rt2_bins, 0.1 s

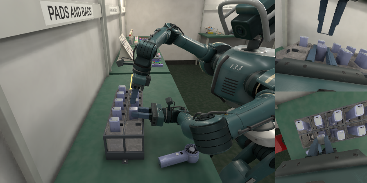R 524 50 1019, 26 -3 -96, -9 -100 0, 22. L 520 50 956, 99 -9 14, -9 -100 -1, 29. Base. Camera 541 641 1351, -6 -89 -45, -100 7 -2

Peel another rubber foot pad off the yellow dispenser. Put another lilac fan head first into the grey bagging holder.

0 127 128 123 128 128 128 219 128 128 128 128 128 128 208 128 128 128
